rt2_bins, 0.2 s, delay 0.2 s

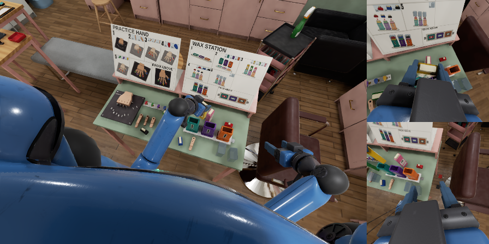R 395 -271 301, 62 25 -74, 38 -93 0, 60. L 519 56 268, 66 -32 -68, -44 -90 0, 49. Base. Camera 90 19 902, 43 14 -89, 31 -95 0

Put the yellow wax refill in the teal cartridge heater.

0 128 128 128 128 128 128 94 122 136 123 128 128 161 148 128 128 128
